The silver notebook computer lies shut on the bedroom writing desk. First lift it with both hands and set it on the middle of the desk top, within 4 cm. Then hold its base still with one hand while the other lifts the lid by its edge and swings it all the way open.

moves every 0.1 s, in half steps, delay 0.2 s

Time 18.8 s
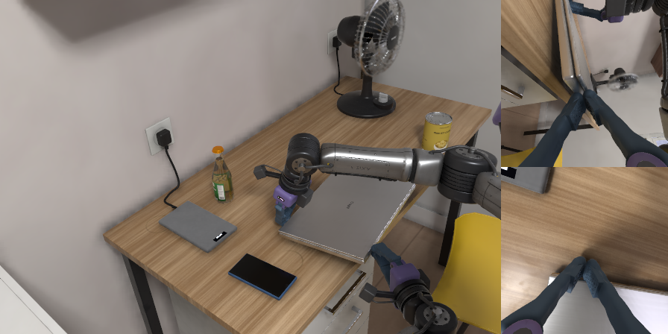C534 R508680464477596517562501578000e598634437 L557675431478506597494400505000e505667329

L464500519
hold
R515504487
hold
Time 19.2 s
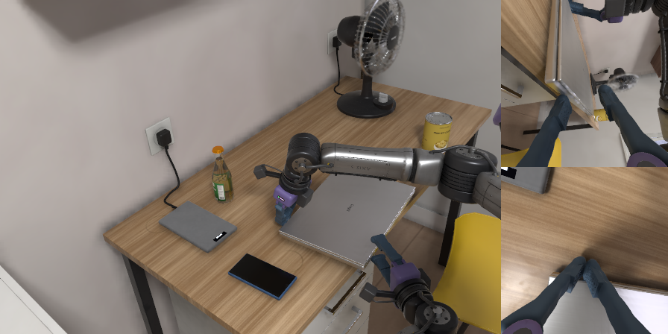C534 R508680464477596518562500578000e599634437 L557674431478507597493400505040e505667329

hold
R514504489 L468504518
R512504490 L472504517503496505500
R510504492 L479502512
R505502495 L486502508501496504500
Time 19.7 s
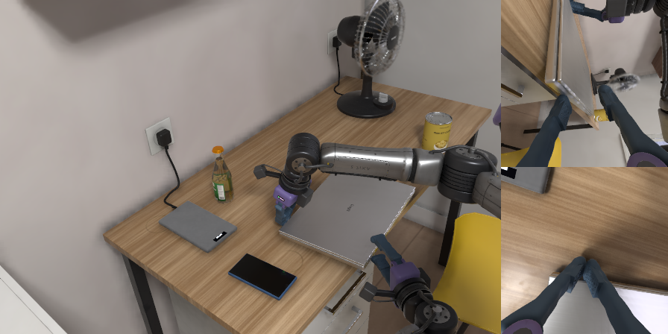C534 R508680464477596517562501578000e598634437 L557674431478507597492400506040e505667329

R503502496 L495502503502498502500
R500502498 L501502496
R498502498 L506504491
L511508488503502505500
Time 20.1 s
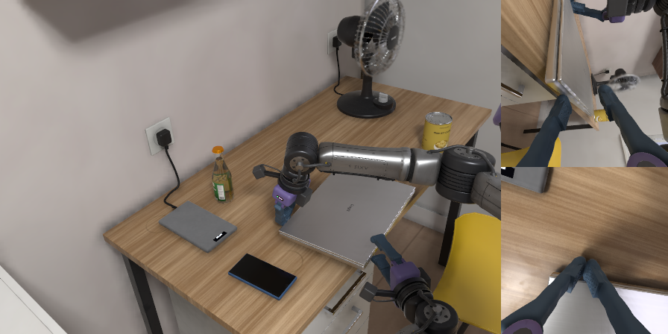C534 R508680464479596516563500578000e597634437 L557675431478507597492400506040e505668329

R498500500 L509516487507502507500
R496500499 L504522491508502512500
L502522492506502509500
L501516494505502507500
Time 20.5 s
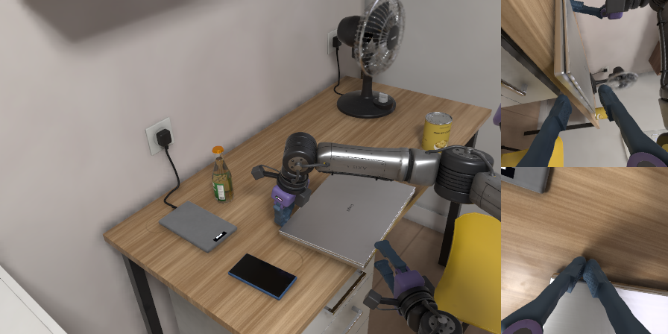C534 R507681464480597516563500578000e597634437 L558677429478503598496400502040e505669328

hold
hold
hold
L500500500500500500460
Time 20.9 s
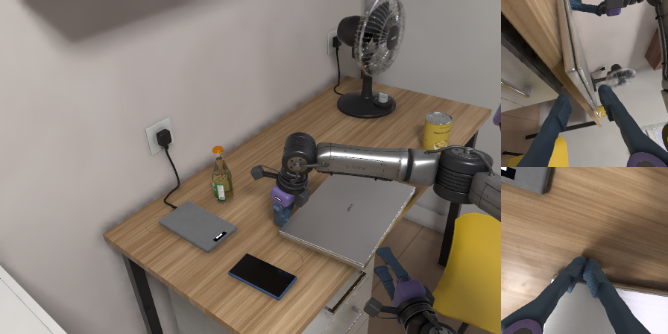C534 R507681463480597516563500578000e596634436 L559680428479499598501400500040e505670327

hold
hold
hold
hold
hold
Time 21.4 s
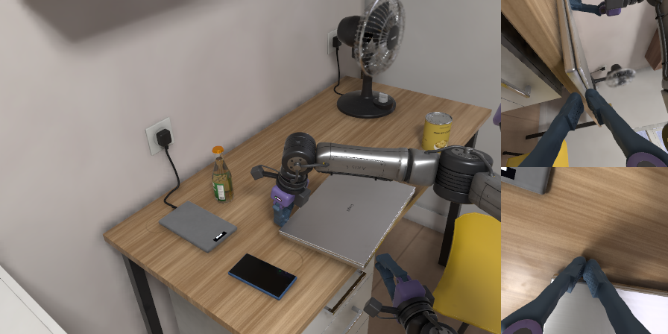C534 R507681463480597516563500578000e596634436 L559680428479499598501400499000e505670327

hold
L498500500
L495500503
L491500506
L488502508
L488502508
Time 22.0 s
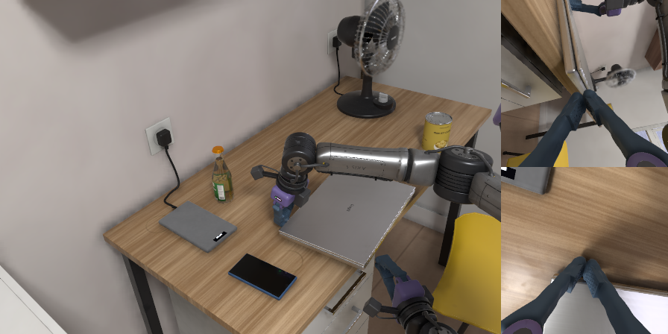C534 R507681463480597516563500578000e596634436 L558680428479499598501400499000e505670327

R500500498 L488500508
R503500496 L488498508
R505500497 L486500508e491490504
R507502497 L482500511
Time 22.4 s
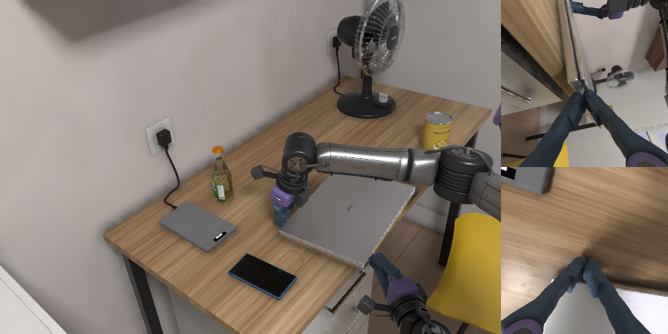C534 R507681463480597516563500578000e596634436 L556680429480499598501400499000e504670327

R509502496 L477500514
R512502492 L473500515
R514502491 L468500518
R516502489 L463500521
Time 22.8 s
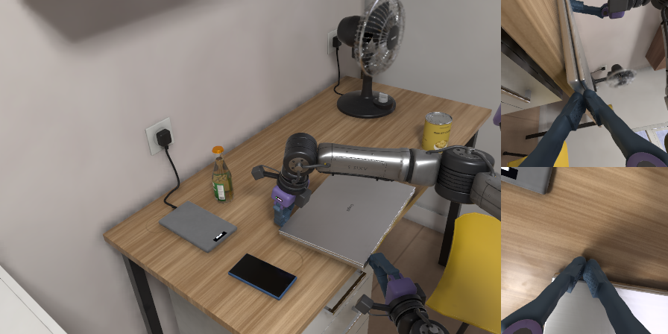C534 R507680463478596517562500578000e597634437 L556680429481500598501400500000e503669327

R519502487 L457500524
R521502486 L452500527
R521502484 L450498529
R524504482 L448494529500492500500
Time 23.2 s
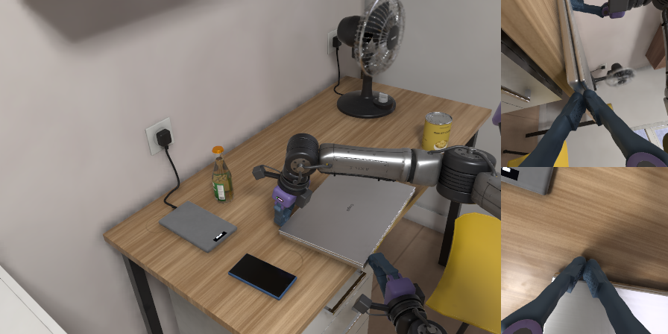C534 R507680463477596518562501578000e598634437 L555680430483500599500400500000e502669327

R500500500500500500500 L500500500500500500500
hold
hold
R502498498
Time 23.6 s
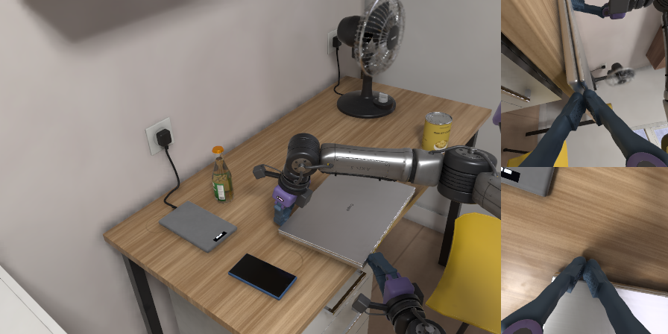C534 R507681464476595518562501579000e598635437 L555680429483500598500400500000e501669327

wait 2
R503500496 L498500502
R505500495 L493500503
R507500493 L489500506
R509500494 L484500509
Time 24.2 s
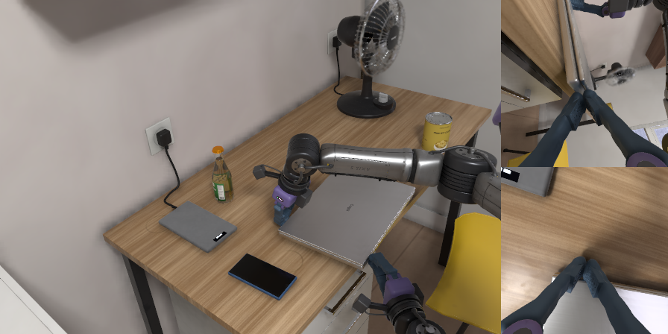C534 R507680464476595518562501578000e598635437 L555680430483500599500400500000e502669327

R512502492 L480500510
R512502490 L475500513
R514502489 L470498517
R517502487 L468496518
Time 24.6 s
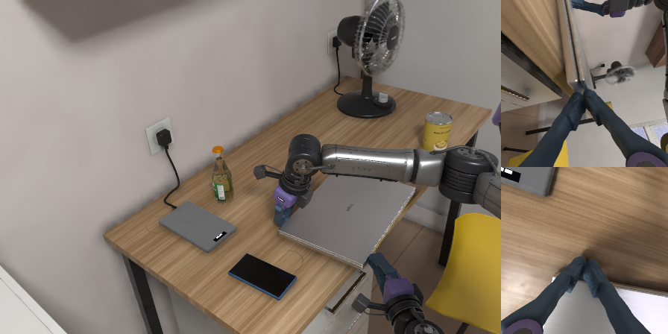C534 R507680463475595519562501579000e599635437 L555680430485500599500400500000e501669326

L466492518498494498500
L466488520497494495500
L466484520496494497500
R517506487 L464484517496494497500
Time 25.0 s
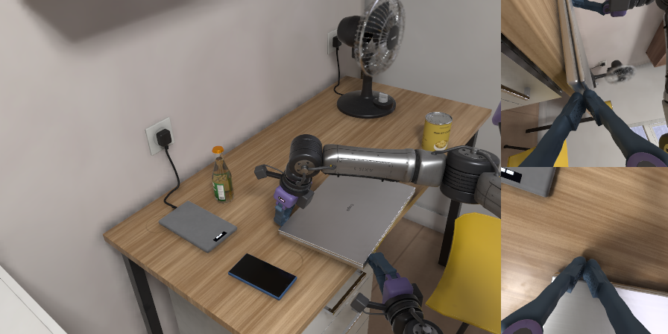C534 R507680463474595519562501579000e600635437 L556680430486501599498400501000e500669326

L464484517497492495500
L466484518499492496500
L466488518498494498500e489484506
L464492517
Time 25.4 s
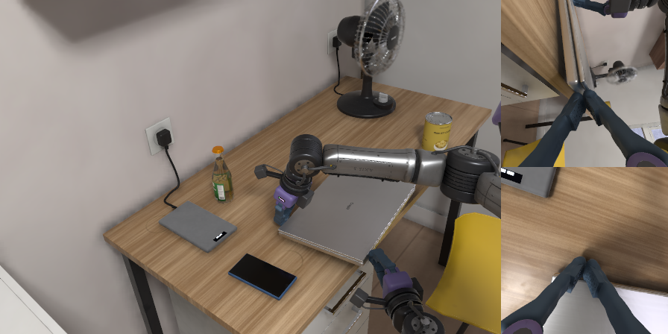C534 R507680463474595519562501579000e600635437 L556677430486505599493400505000e500668327

hold
hold
L464498517502492502540
hold
hold
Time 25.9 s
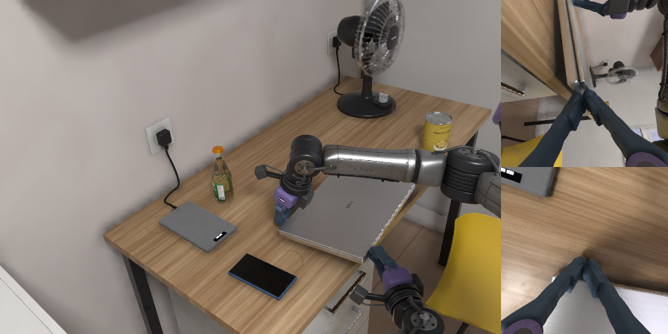C534 R507680463474594519562501579000e600635437 L556676430487507599492400505000e499667327

R517504487
hold
hold
hold
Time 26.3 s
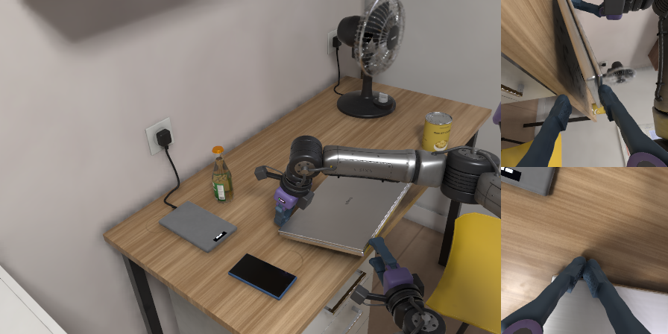C534 R507681463474595519562501579000e600635437 L556675430486504599494400504039e499666327

hold
R517500487 L466508518
R519500487 L468514516496492499500
R521500486 L471518515498492502500
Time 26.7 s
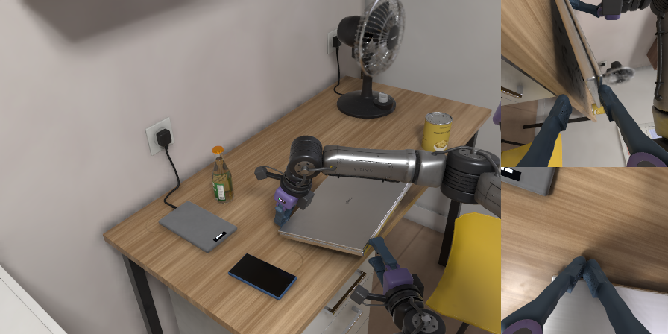C534 R507681463474595519562501579000e600635437 L555675430486504599494400503039e499666327

R523500484 L473520513500492502500
R524498482 L473522511502494502500
R524498482 L473522511502494502500
R526500483 L471522511500492502500
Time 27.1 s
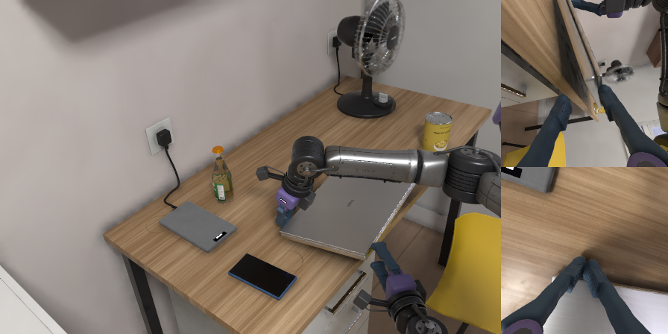C534 R508681462474595519561501579000e601635437 L557679429487501599499400501039e501668327

R525500485 L471522513500492502500
R525502485 L471518513502492500500
R525502485 L469514514502492500500
R525504487 L469514514500492500500
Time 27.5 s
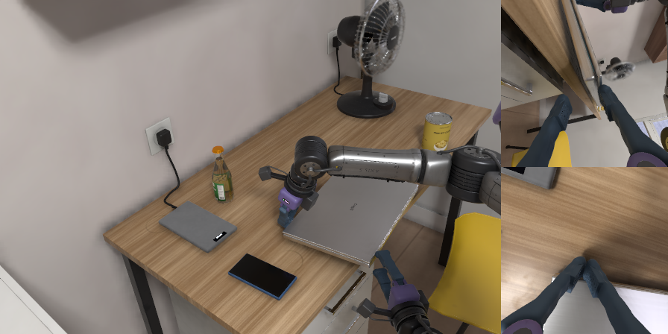C534 R509680461473594519561501579000e603635438 L559683428487498599503400498039e503670326

R523506486 L469512514500492500500
L469510512
R520500490 L473508511
R518500493 L478506508496492497500
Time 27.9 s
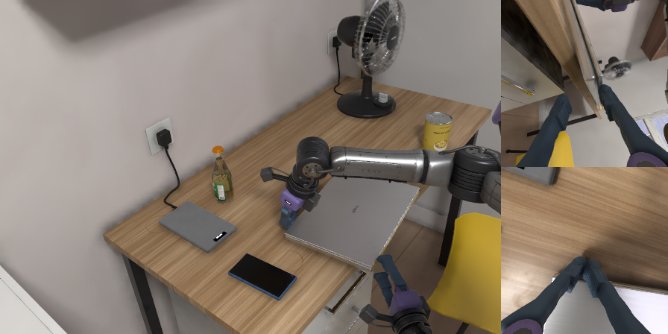C534 R510680460473594519561501579000e604635438 L559685427487495599505400496040e504671326

R513502496 L485502505
R508502500 L489500502
R504500501 L496500499
R499500506 L500500498e500494508
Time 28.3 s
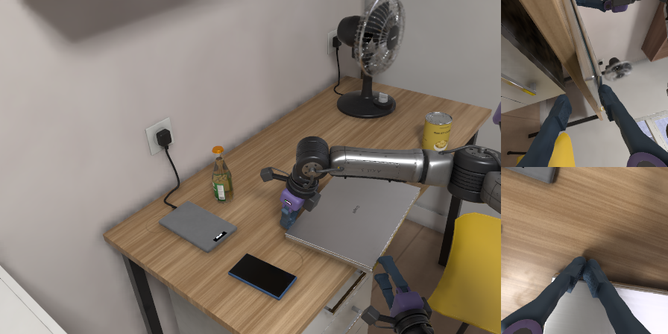C534 R510680460475595518562501579000e603635438 L560685427484495599506400496040e505671326

R492500509 L507500495e502488511
R488500508 L509500494e503494507
R491500506 L507500495
hold
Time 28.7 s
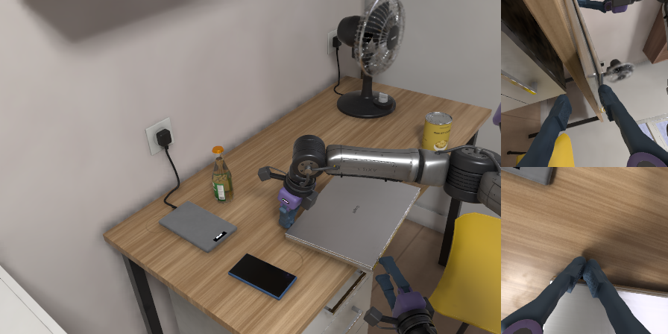C534 R509680462476596518562501578000e601635437 L560685426483496598505400497040e505670327

hold
hold
R498500502
L497502504
R497500504 L493502505
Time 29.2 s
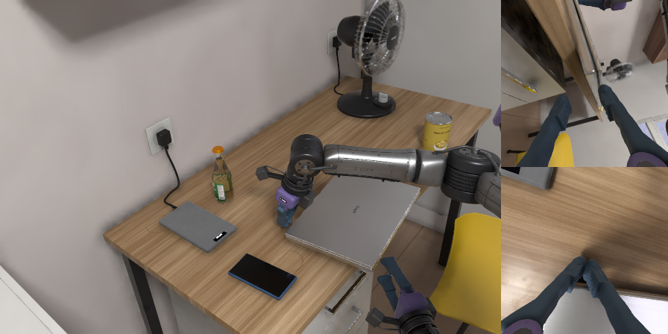C534 R509680462476596518562501578000e600635437 L561685426483497598504400497040e505670327

R495500503 L491502506
R495498503 L491504506
R495498503 L493504507
R497500504 L488504508
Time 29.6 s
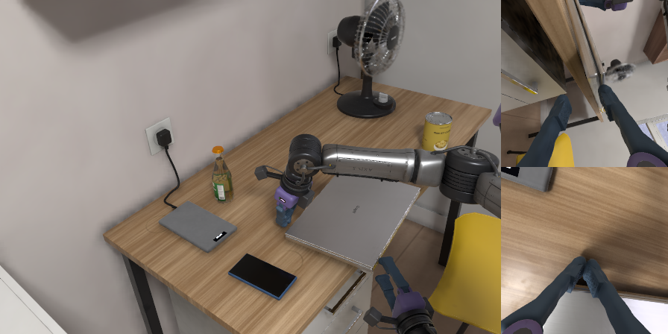C534 R508680463476596518562501578000e599635437 L560686427483497598504400497040e505670327

R498502502 L484504509
L482504511
L480504510
L479504512
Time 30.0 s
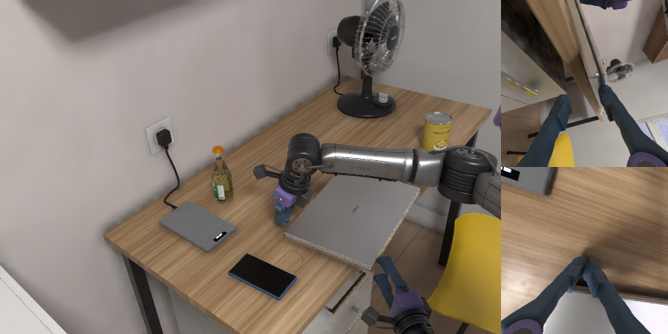C534 R507680463476595518562501578000e598635437 L559686427484496599505400497040e505670327

L477502512
L477502514
L477502514
L481502513
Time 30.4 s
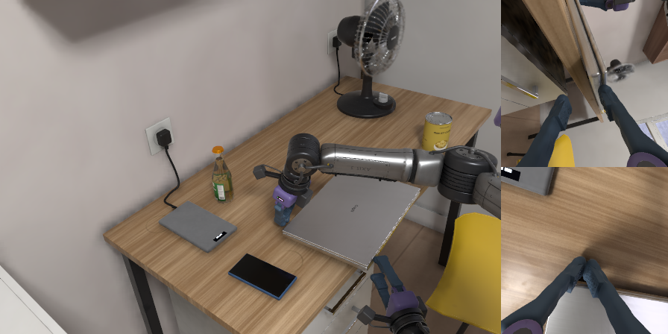C534 R507680463476595518562501578000e598635437 L557686428484496599505400496040e504670327

L482502511
hold
hold
hold
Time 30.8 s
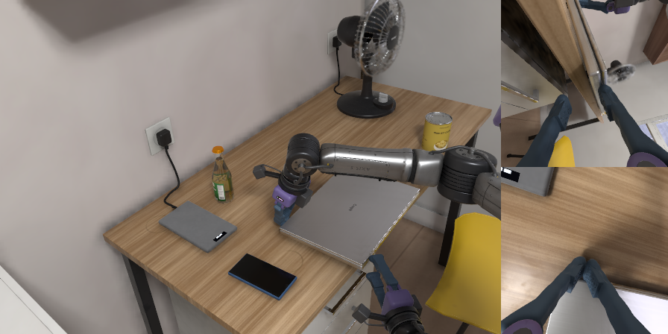C534 R507680464476595518562501578000e598635437 L555686429484496599505400496040e503669327

L489502506
L493502503
L500500500497498495500
R503502496 L505500495
R507502493 L512498492497500495500
R510502492 L514498491497500495500
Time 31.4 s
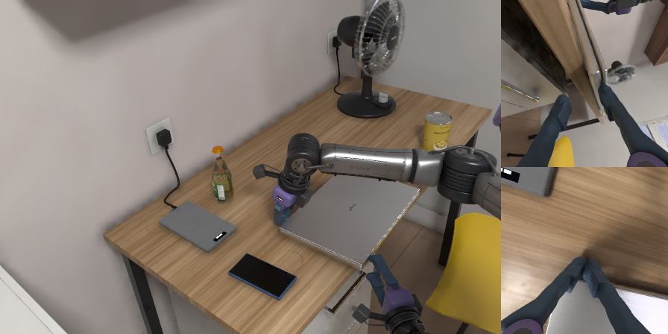C534 R507680464476595518562501578000e598635437 L556686429483497599503400498040e503670327

R514502491 L514496491497500495500
R516502489 L512496490497500495500e504496503
R518502489 L512496492497500495500
R516502489 L511498494496500497500
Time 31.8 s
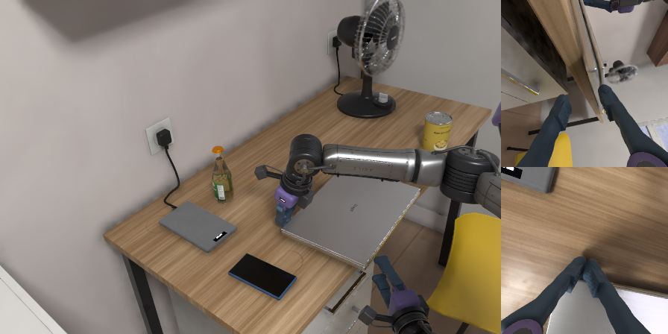C534 R508680462475595518562501578000e600635437 L558686427483500599500400500040e504670326

R514502491 L507498495496500497500
R511502494 L500498498
L495502503
L493502507
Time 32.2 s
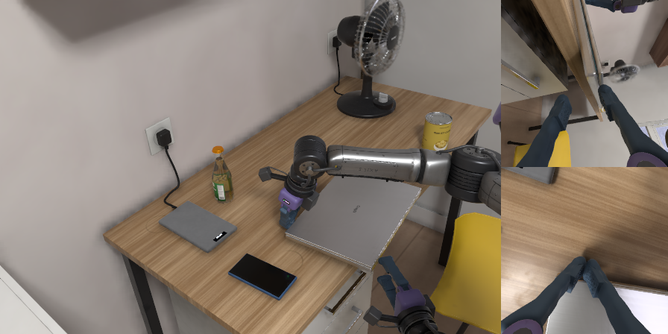C534 R510680461476595518562501578000e603635438 L560685426483503599498400502040e504670327

L491502506
R504502501 L486504508
R502502502 L482504509
R497502506 L479504512
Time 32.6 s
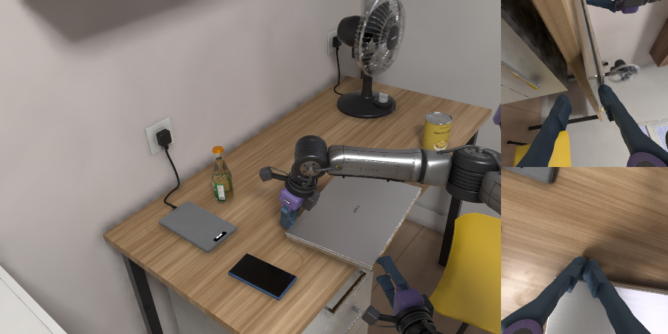C534 R510680461476595518562501578000e603635438 L560685426484502599498400502040e504670327

R493502505 L477504514
R493502505 L477504514
R491502506 L475502515
R491500506 L475502515
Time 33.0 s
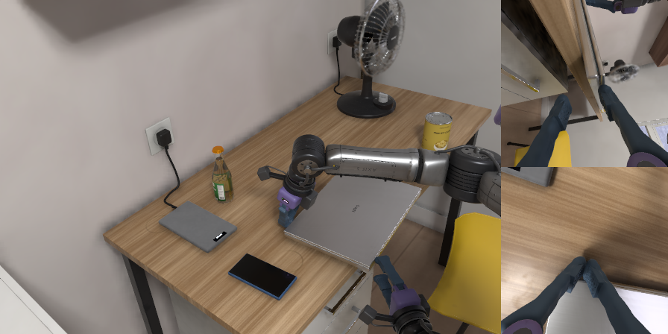C534 R509680462476595518562501578000e601635437 L558686427484502599498400501040e503670326

R491500506 L475504515
R491500506 L475504515
R493500507 L473504515
R493502505 L470504517
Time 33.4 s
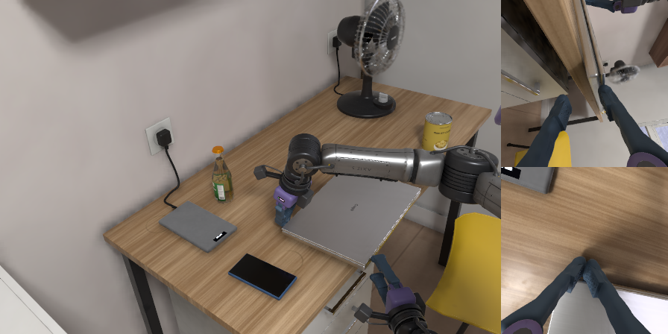C534 R507680463476595518562501578000e598635437 L557686428485501599498400501040e502669326

hold
hold
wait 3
R498504502
hold
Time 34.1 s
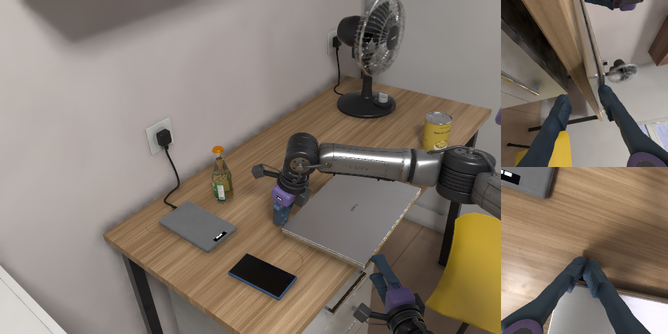C534 R506680464476595518562501578000e597634437 L557686428486501599499400501039e502669326

R500504502
hold
hold
R500502498 L472504517497494495500
R503502496 L473504515495494495500
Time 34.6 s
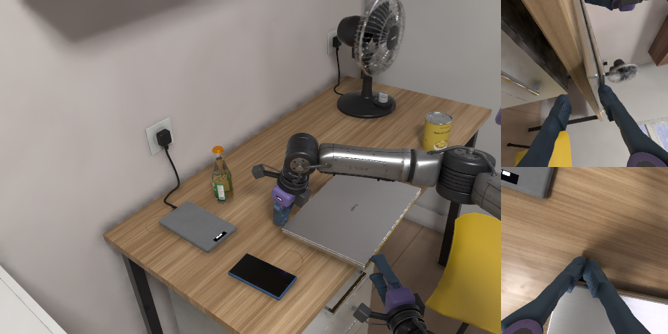C534 R506680464476595518562501578000e597635437 L557686428486501599499400501039e502669326

R505502497 L475504513495494495500
R507502495 L477504512493494493500
R509502494 L480504510
R509502494 L482504511495496493500
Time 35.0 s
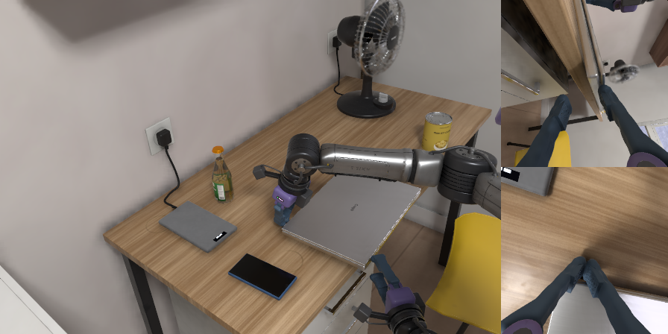C534 R507680463476595518562501578000e599635437 L557685428485502599497400502040e502670326

R512502492 L484504509493496493500
R514502491 L484506507493496495500
L484506509495496495500
L482508511495496495500
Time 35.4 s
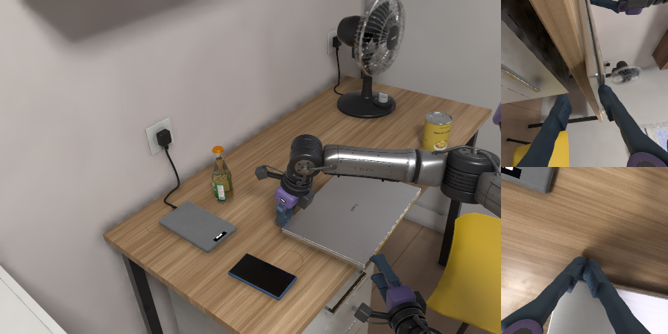C534 R508680463475595519562501579000e601635437 L557686428485506599493400505039e502670326

R509504496 L477508512
R506504499 L473508515
R502504502 L468508518496496497500
R497504504 L466508520
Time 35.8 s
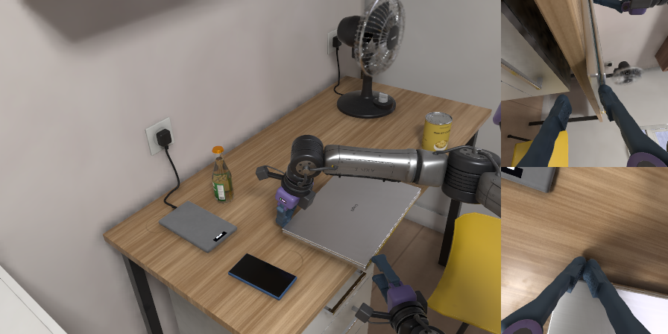C534 R508680462475595519562501579000e600635437 L557686428485507599492401506040e502670326

R495502503 L463508521
R493502505 L459506525
R495502505 L459504525e486486508
L456498526
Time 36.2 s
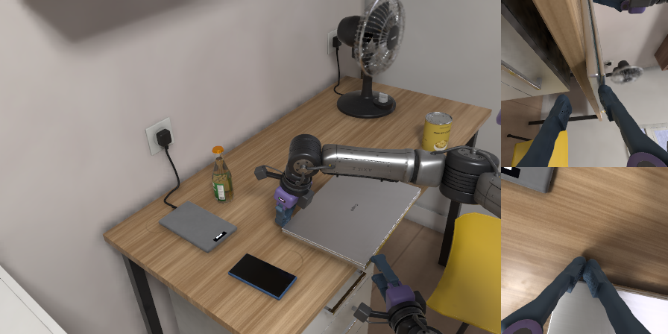C534 R508680463476595518562501578000e598635437 L557686428486507599492400505039e501670325

L456494526
L456488526
L456484526
L456482526
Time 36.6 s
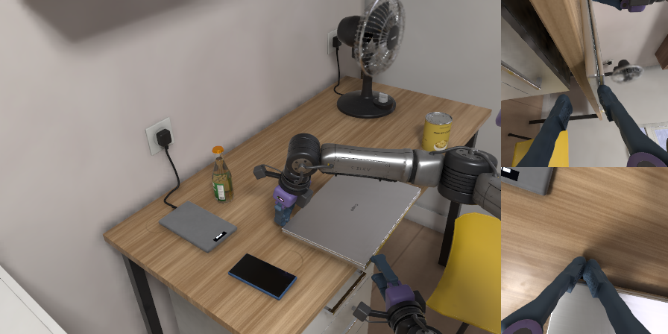C534 R507680464476595518562501578000e598635437 L557685428487508599492401507037e500669326

L454482526
L487490514
R500500500 L500488502498500498500
L500492500
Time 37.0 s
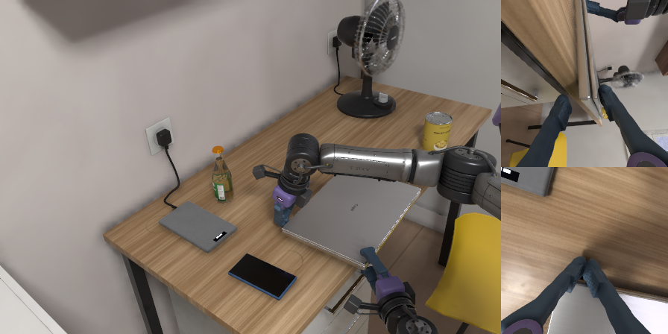C534 R507681464476596518562501578000e598635437 L551682431483508598491401507040e499667327

hold
hold
hold
hold
R500498500
